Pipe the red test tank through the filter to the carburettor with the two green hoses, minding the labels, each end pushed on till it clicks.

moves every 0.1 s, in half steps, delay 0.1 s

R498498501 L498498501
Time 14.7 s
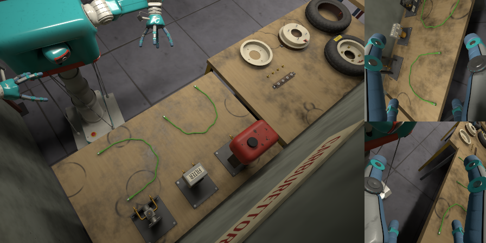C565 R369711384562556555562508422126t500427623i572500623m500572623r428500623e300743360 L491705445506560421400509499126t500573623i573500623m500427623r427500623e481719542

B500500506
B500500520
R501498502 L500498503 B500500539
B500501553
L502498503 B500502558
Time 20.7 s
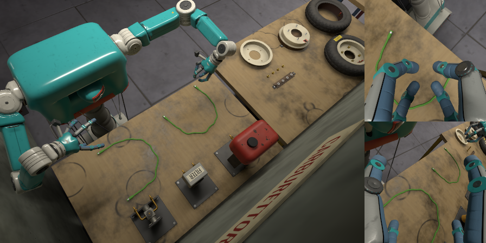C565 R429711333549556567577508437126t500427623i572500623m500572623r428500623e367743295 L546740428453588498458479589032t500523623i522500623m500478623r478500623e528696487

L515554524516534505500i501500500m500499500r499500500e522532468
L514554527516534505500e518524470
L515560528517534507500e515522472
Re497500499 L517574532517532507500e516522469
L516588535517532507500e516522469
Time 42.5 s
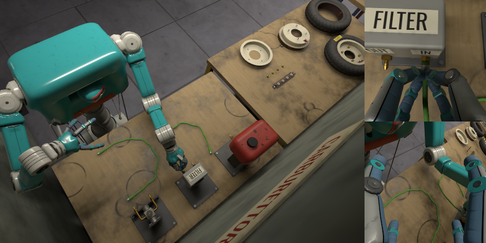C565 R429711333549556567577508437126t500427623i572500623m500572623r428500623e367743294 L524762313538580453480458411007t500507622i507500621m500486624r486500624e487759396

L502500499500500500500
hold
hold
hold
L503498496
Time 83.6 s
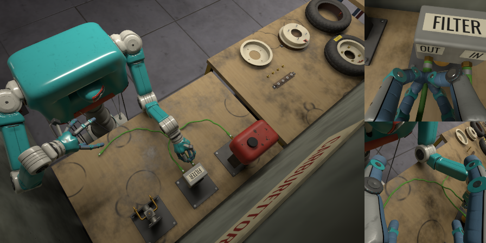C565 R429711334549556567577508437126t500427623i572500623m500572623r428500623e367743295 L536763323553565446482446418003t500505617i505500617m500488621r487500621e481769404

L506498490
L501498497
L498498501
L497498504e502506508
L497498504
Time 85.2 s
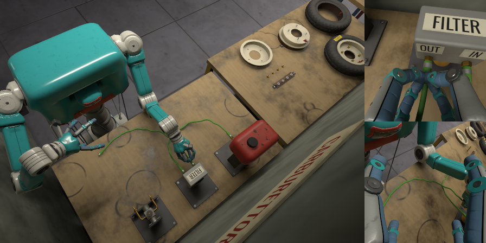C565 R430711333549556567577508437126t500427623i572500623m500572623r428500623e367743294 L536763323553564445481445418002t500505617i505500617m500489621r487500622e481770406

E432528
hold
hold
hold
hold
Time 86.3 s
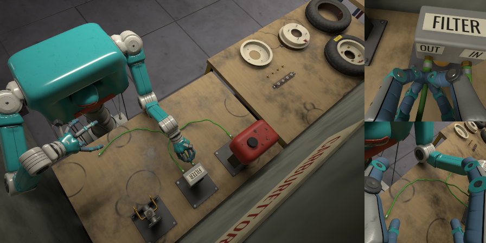C565 R429712333549556567565528429114t500436624i564500624m500564624r436500624e362740291 L536763323553564445481446418004t500506618i505500617m500489621r487500622e481770406

R500496502540544552500t500507499i490500499m500490499r510500499 Lt500517505i518500506m500489502r490500501
R498498502539544554500t500506500i489500500m500489500r511500500 L497492503m500488502r489500501
R498498502536542551500t500505500i488500500m500488500r512500500 L495476511500502500500m500490502r491500502
R500498502531538544500t500506500i488500500m500488500r512500500 L493458523500504500500t500502501m500496501r497500501
R501498506520528529500t500507500i488500500m500488500r512500500 L492444543502508500500m500500501
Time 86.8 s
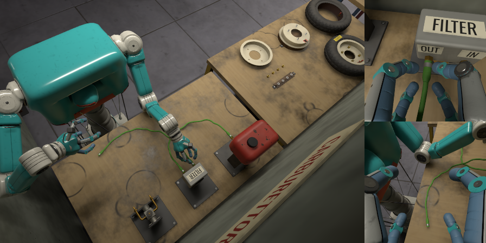C565 R429711333549556567518569430090t500446623i549500623m500549623r451500623e358736289 L535760324552565444480446418033t500522623i522500623m500476623r476500623e481769405

R500498508508522518500t500508500i488500500m500488500r512500500 L492436562504512501500m500501500r501500500
R502502511503522515500t500509500i488500500m500488500r512500500 L497444569504514501500r501500500e527498516
R501504513502526519500t500509500i488500500m500488500r512500500 L502456566503512503500e529500519
R501506515502528521500t500512500i488500500m500488500r512500500 L500470553e519500515
R500508516502530521500t500512500i490500500m500490500r510500500 L500480535500502500500
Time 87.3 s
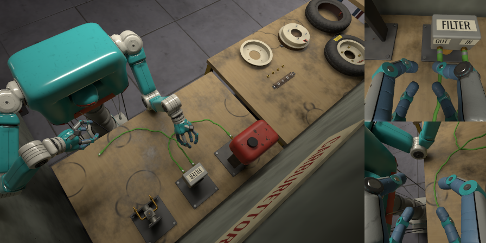C565 R430713335552561559487575435059t500459623i531500623m500531623r469500623e355732287 L534747340546567441473448419032t500523623i522500623m500477623r477500623e486769408

R501510515500532520500t500512500i495500500m500495500r505500500 L500490518
R501510515500532520500t500512500i496500500m500496500r504500500
R501510513498532520500t500508498i487500495m500487495r513500495
R499510512498532520500t500502500i498500500m500498500r502500500
R499512514498532520500t500507498i491500497m500491497r509500497
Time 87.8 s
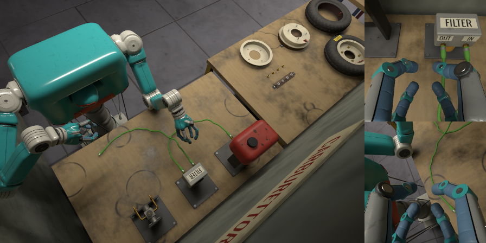C565 R431716338555572543455568443029t500476622i518500621m500518621r482500621e355724285 L534745343546567441473448419032t500523623i522500623m500477623r477500623e487769409

R499514512496532518500t500516493i481500490m500481490r519500490
R499514512496534518500t500500501i505500502m500505502r495500502
R497514512496534518500i511500504m500511504r489500504
R497516512494534517500
R498516510494534517500
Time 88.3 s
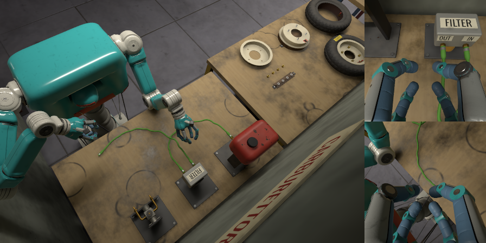C565 R431722341551583521427555461029t500478623i520500623m500520623r480500623e362713283 L534745343546567441473448419032t500523623i522500623m500477623r477500623e487769409

R498516510494534517500
R498516510495534515500
R498516508493534515500
R498516508493534515500
R498518508491534514500e541456511
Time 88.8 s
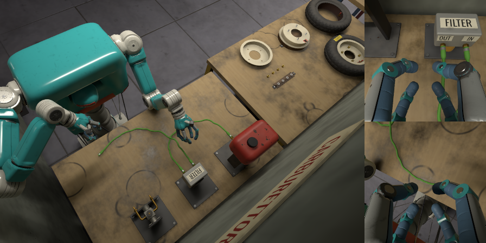C565 R430727342542591501410541484032t500477623i523500623m500523623r477500623e373705285 L534745343546567441473448419032t500523623i522500623m500477623r477500623e487769409

R498518508491534514500e537446510
R497518505491534512500e531440515
R497518505491534512500e533444518
R497518503489536512500e536440522
R497520503490536510500e537448527 L500496502
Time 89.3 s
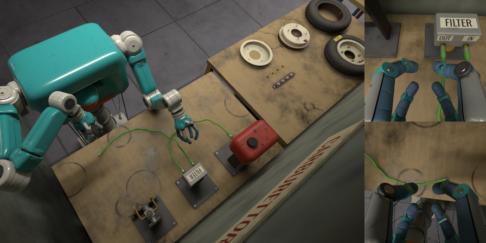C565 R430732343529594483405531508032t500477623i523500623m500523623r477500623e380693288 L534745343546567441473448419032t500523623i522500623m500477623r477500623e487769409

R497520503490534510500e535454526
R497520503490534510500e537458529
R497522503488534510500e538456533
R498522502488536508500e538468533
R496522501488536508500e538478533
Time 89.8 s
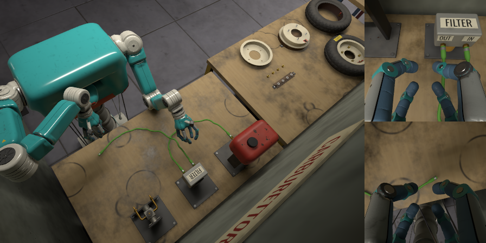C565 R429738343512593466410524536032t500477623i523500623m500523623r477500623e390680296 L534745343546567441473448419032t500523623i522500623m500477623r477500623e487769409

R496522499487534505500e536470539
R498524498487534505500e535482534
R498524498487534505500
R497524497485534505500e536504531
R497526497485534505500e533488536
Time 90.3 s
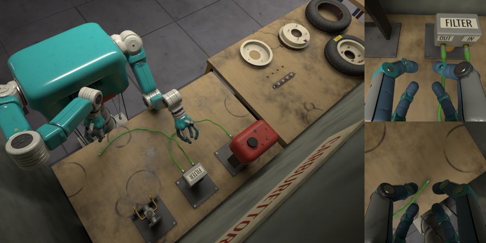C565 R428746342493589454425526560032t500477623i523500623m500523623r477500623e400675305 L534745343546567441473448419032t500523623i522500623m500477623r477500623e487769409

R497526497485534503500e531492536
R497526495485534501500
R497530493484534500500
R497534493484534500500
R495538493484534500500
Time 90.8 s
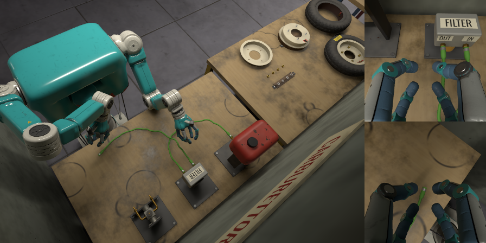C565 R427754340475581446446534577032t500477623i523500623m500523623r477500623e408676313 L534745343546567441473448419032t500523623i522500623m500477623r477500623e487769409

R496544491484534498500
R498548491482532498500e528516531
R497548493482532498500e529514535
R499546496486526497500e522530521
R498548498492516498500e516536512
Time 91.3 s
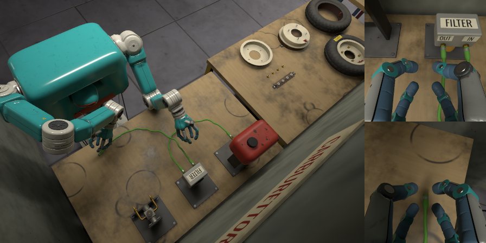C565 R426766338458572445472548583032t500477623i523500623m500523623r477500623e416683319 L534745343546567441473447419032t500523623i522500623m500477623r477500623e487769409

R498542498496508499500e512534509
R500530500
R498518502
R498510502
hold
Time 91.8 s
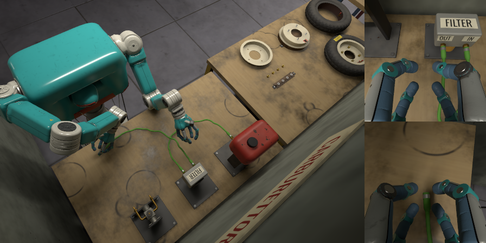C565 R425775338456571445476550583032t500477623i523500623m500523623r477500623e418690321 L534745343546567441473448419032t500523623i522500623m500477623r477500623e487769409

hold
hold
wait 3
R498494502
hold
hold
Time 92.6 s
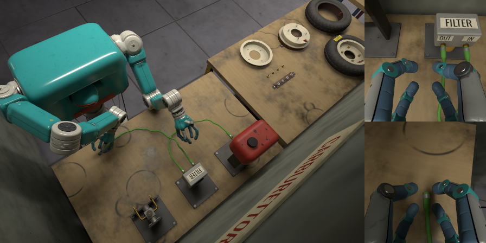C565 R425775338456571445476550583032t500477623i523500623m500523623r477500623e418690321 L534745343546567441473448419032t500523623i522500623m500477623r477500623e487769409

hold
R500500502
R501504504
R501506504
R499508504
R499508506
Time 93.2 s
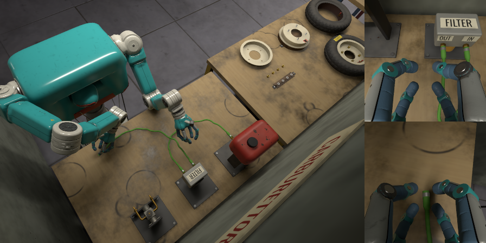C565 R426777338456571445477550583032t500477623i523500623m500523623r477500623e419691322 L534745343546567441473448419032t500523623i522500623m500477623r477500623e487769409

R499508506e500516498
R499508504e499522494
R500508502 Le500498502
R499506504
R499510504
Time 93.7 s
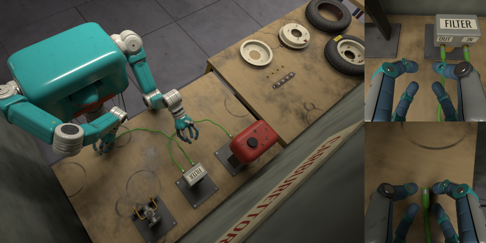C565 R426780339456571445477550583032t500477623i523500623m500523623r477500623e419695321 L534745343546567441473448419032t500523623i522500623m500477623r477500623e487769409

R502506502
R498508502
R498508502
R500508502
R500508500
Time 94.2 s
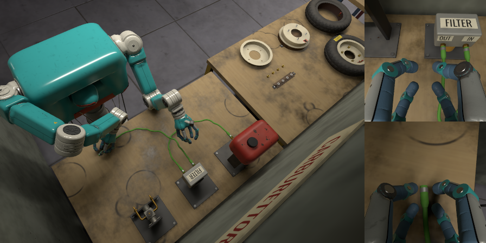C565 R426782339456571445477550583032t500477623i523500623m500523623r477500623e420698322 L534745343546567441473448419032t500523623i522500623m500477623r477500623e488769409

R500508500
R500498502
hold
R498496500m500502501
hold
hold
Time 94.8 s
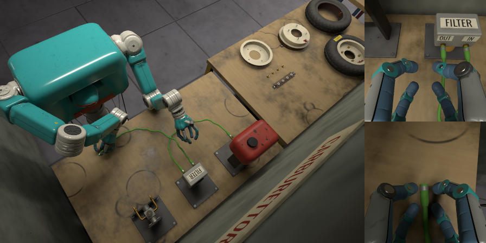C565 R426783340456571445476550583032t500477623i523500623m500522623r478500623e420698322 L534745343546567441473448419032t500523623i522500623m500477623r477500623e488769409

hold
Rt500501500m500500501r501500500
R500500500t500505500i495500500m500496500r505500500
R500502500t500509500i491500500m500491500r509500500
R500504502t500504498i494500498m500494498r505500498
R498504502t500513494i482500491m500481491r518500491
R498504502t500521487i471500480m500470479r530500480
R500504502t500527479i465500468m500462465r538500466
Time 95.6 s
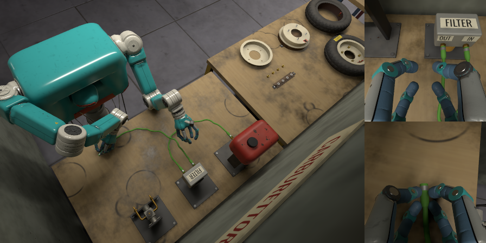C565 R426784339456571445476550583010t500490619i508500618m500513621r486500621e420699322 L534745343546567441473448419032t500523623i522500623m500477623r477500623e488769409

Rt500520483i472500474m500463464r538500465
Rt500519485m500463465
Rt500518486
hold
Rt500518485m500463464
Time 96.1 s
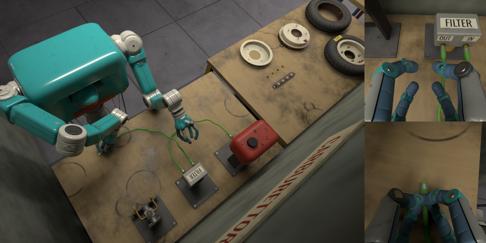C565 R426785340456571445476550583003t500495617i505500616m500511621r487500621e420700322 L534745343546567441473448419032t500523623i522500623m500477623r477500623e488769409

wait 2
R500498498
R507486485
R516474473500496500500
R522466466500486500500
R525466462500474500500r537500464
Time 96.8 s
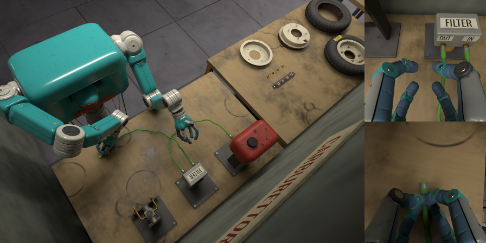C565 R429780334458571443473550582002t500496617i505500616m500511621r488500621e419696320 L534745343546567441473448419032t500523623i522500623m500477623r477500623e488769409

R526470459500466500500
R528474457500464500500
R528476455500464500500
R529480453500464502500
R529482453498462502500
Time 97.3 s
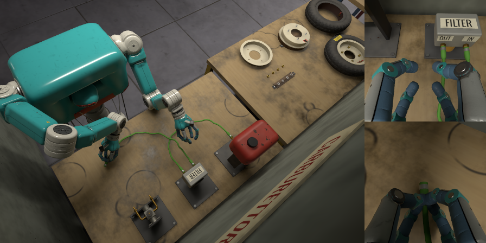C565 R437774322478571433448549569002t500496617i505500616m500511621r488500621e415687317 L534745343546567441473448419032t500523623i522500623m500477623r477500623e488769409

R529484451498462500500
R529486451500464500500
R529488451500464500500
R529488453500462500500
R529486451500462500500
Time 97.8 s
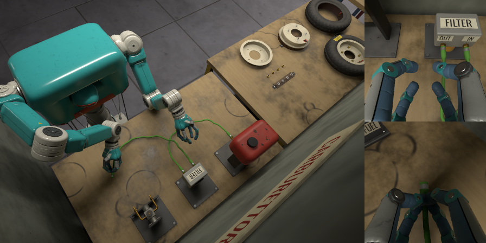C565 R445772310500571429429550549002t500496617i505500616m500511621r488500621e411682313 L534745343546567441473448419032t500523623i522500623m500477623r477500623e488769409

R529486451500464500500
R529486451500464500500
R529488453500464500500
R529488451500464500500e466484476
R529488451500462500500e468486479
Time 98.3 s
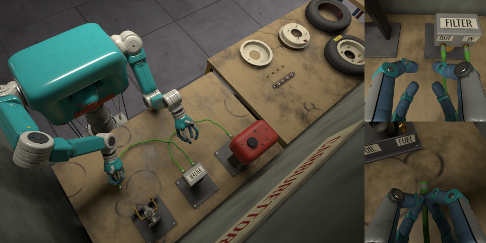C565 R454769296524571433416550523002t500496617i505500616m500511621r488500621e402677306 L534745343546567441473448419032t500523623i522500623m500477623r477500623e488769409

R529488451500464500500e468490479
R528490455500474500500
R528492457500486500500
R521494468500494500500
R515494479
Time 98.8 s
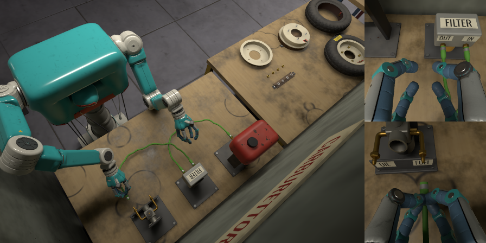C565 R463767284539571441413550502002t500496617i505500616m500511621r488500621e395675301 L534745343546567441473448419032t500523623i522500623m500477623r477500623e488769409

R509496488
R506496493
hold
hold
hold
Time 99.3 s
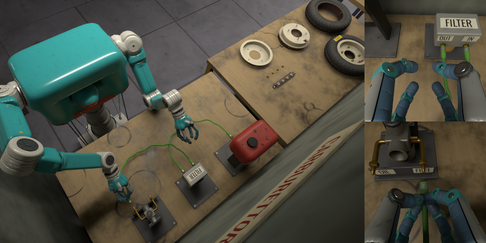C565 R465767281539571441413550502002t500496617i505500616m500511621r488500621e395676301 L534745343546567441473448419032t500523623i522500623m500477623r477500623e488769409

R503500497497500497500
R506502493493500494500
R507504489491500494500
R507504489491500494500e508516500
R506502491e506508501
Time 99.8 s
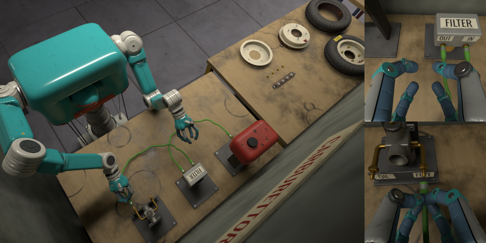C565 R466768278542565437415553499002t500496617i505500616m500511621r488500621e397679300 L534745343546567441473448419032t500523623i522500623m500477623r477500623e488769409

R506498491e505502503
R506496493
R506496493
hold
hold
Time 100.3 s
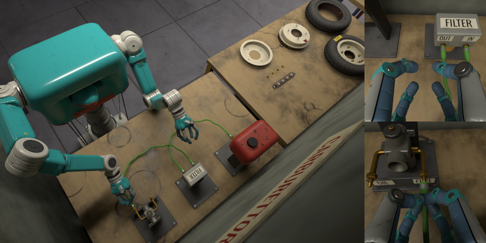C565 R468768276542565437416554499002t500496617i505500616m500511621r488500621e397680301 L534745343546567441473448419032t500523623i522500623m500477623r477500623e488769409

hold
R503496497
R506496491
R509496488
R512496484
R512498484
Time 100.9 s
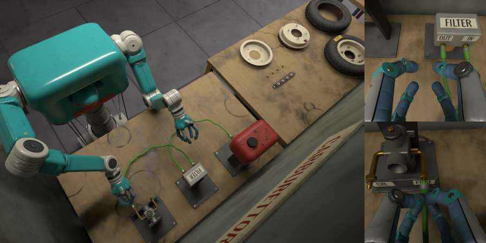C565 R469768275542565437416554499002t500496617i505500616m500511621r487500621e398680301 L534745344546567441473447419032t500523623i522500623m500477623r477500623e488769409

R512498482
R515498481
R515496479
hold
hold
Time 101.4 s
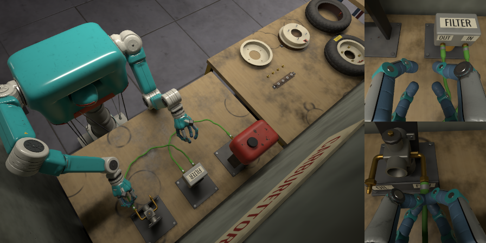C565 R470768274542566437415553499002t500496616i505500616m500512621r487500621e398681301 L534745344546567441473447419032t500523623i522500623m500477623r477500623e488769409

R506498491
R500498498
R498498502
R495498505
hold
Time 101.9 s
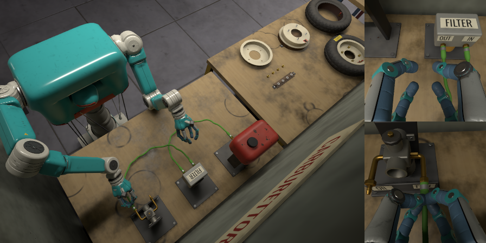C565 R470768274542565437416554499002t500496617i505500616m500511621r487500621e398681300 L534745343546567441473448419032t500523623i522500623m500477623r477500623e488769409

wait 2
R497498503r537500465
R500498502t500510493i480500485m500471477r529500477
Rt500495502i499500500m500492494r509500494
Rt500483506i515500506m500509501r492500501
R500496502t500483505i517500506m500512502r489500502
R497492505t500489504i513500505
R492474510t500488501i515500502m500514501r487500501
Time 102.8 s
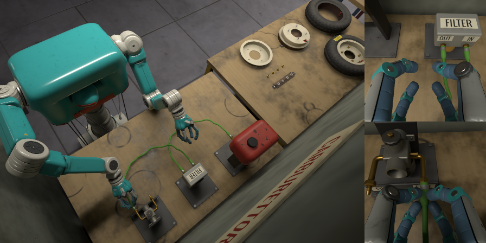C565 R470768274542565437416554499026t500480622i518500622m500520622r480500622e397681300 L534745343546567441473448419032t500523623i522500623m500477623r477500623e488769409

R487456520500498500500t500489501i512500501m500511501r489500501e487460505
R482436533502496500500t500492500m500508500e481438512
R476424544504494501500i505500500r496500500e470428514
R475426548504492501500r499500500
R478438544502494502500
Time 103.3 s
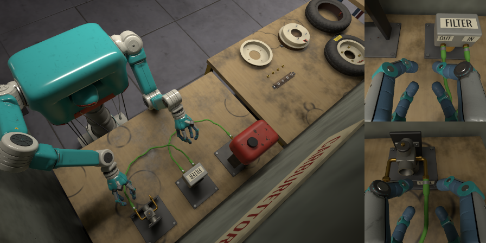C565 R466756281544566439416554497049t500469623i531500623m500531623r468500623e393669302 L534745343546567441473448419032t500523623i522500623m500477623r477500623e488769409

R484454535502496502500
R490468525
R493484513
hold
hold
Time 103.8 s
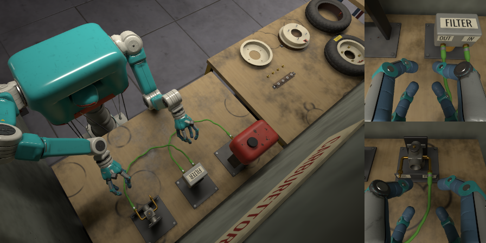C565 R462745289545567441415553495050t500469623i532500623m500532623r468500623e387659305 L534745343546567441473448419032t500523623i522500623m500477623r477500623e488769409

hold
R500496502 E508497
E532489
E565477
E596466
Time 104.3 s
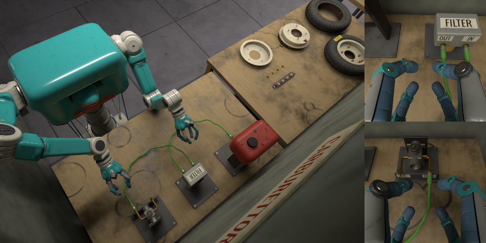C565 R462745289545567441415553495050t500469623i532500623m500532623r468500623e388659305 L534745343546567441473448419032t500523623i522500623m500477623r477500623e488769409

E616459
E619458
R499498502 E603464
E572474
hold
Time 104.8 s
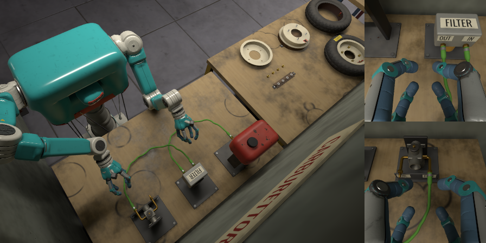C565 R462745289545567441415553495050t500469623i532500623m500532623r468500623e388659305 L534745343546567441473448419032t500523623i522500623m500477623r477500623e488769409

hold
hold
hold
hold
hold
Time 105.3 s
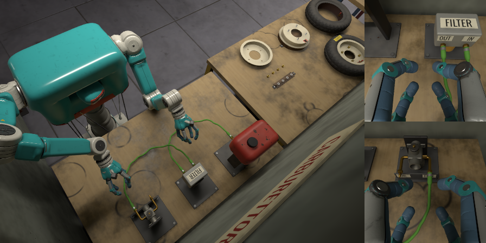C565 R462745289545567441415553495050t500469623i532500623m500532623r468500623e388660305 L534745343546567441473448419032t500523623i522500623m500477623r477500623e488769409

hold
hold
hold
hold
hold
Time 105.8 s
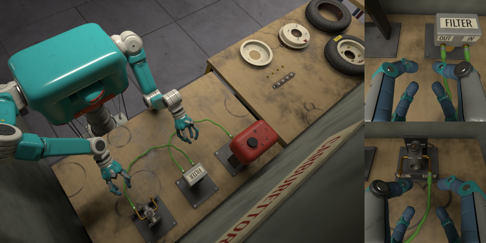C565 R462745289545567441415553495050t500469623i532500623m500532623r468500623e388660305 L534745343546567441473448419032t500523623i522500623m500477623r477500623e488769409

done
